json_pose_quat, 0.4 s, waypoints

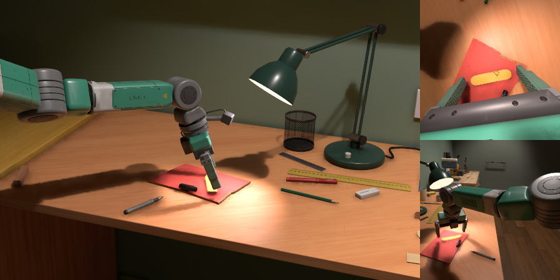R 627 -253 41, 14 -32 -94, -90 -43 1, 109. Base. Camera -853 -765 765, 87 31 -38, 34 -94 1
{"arm": {"position": [0.627, -0.253, 0.041], "rotation": [0.097, 0.833, -0.525, 0.146], "gripper": 0.109}, "base": [0.000, 0.000, 0.000]}

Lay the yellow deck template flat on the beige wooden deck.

{"arm": {"position": [0.606, -0.244, 0.105], "gripper": 0.110}}
